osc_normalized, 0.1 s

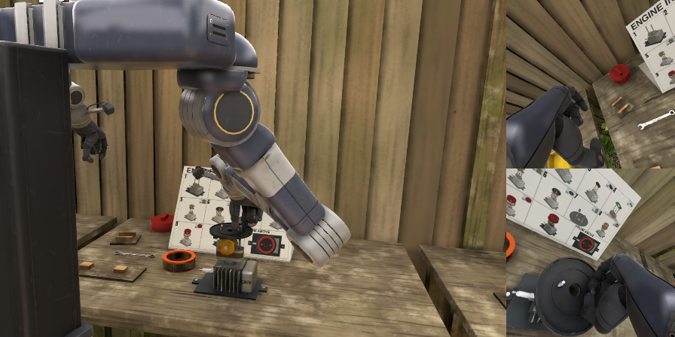R 465 -64 162, -1 0 -100, 100 -1 -1, 1, tips 18 35 106, 19 55 109, 7 45 63, -10 42 56, -22 42 51. L 432 427 312, 0 0 -100, -94 -34 0, 33, tips 15 -14 109, 15 -80 110, 6 -43 74, -10 -41 66, -22 -40 59. Base. Camera -460 -522 533, 89 41 -18, 43 -90 3

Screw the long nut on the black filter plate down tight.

[0.000, 0.000, 0.000, 0.007, -0.010, -0.323, 1.00, 0.000, 0.000, 0.000, 0.000, 0.000, 0.000, 0.000, 0.000, 0.000, 0.000, 0.000, 0.000, 0.000, 0.000, 0.000, 0.000, 0.002, -0.001, 0.000, 0.000, 0.000, 0.31, 0.000, 0.000, 0.000, 0.000, 0.000, 0.000, 0.000, 0.000, 0.000, 0.000, 0.000, 0.000, 0.000, 0.000, 0.000, 0.000, 0.000, 0.000]
